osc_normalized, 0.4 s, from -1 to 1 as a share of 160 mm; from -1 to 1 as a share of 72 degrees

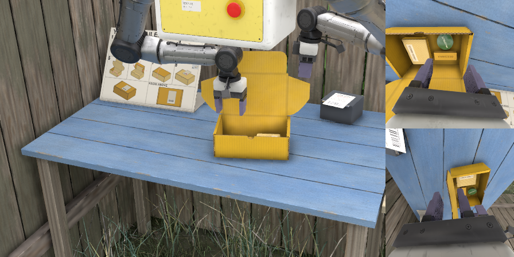R 430 -73 243, -3 10 -99, -95 -31 0, 32. L 262 112 150, 2 0 -100, -12 99 -1, 66. Base. Camera -1207 -564 871, 79 44 -44, 47 -88 -5

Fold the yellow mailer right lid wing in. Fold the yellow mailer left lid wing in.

[0.000, 0.000, 0.000, 0.000, 0.000, 0.000, 0.31, 0.070, 0.366, 0.424, -0.008, -0.030, -0.487, -0.22, 0.000, 0.000, 0.000]
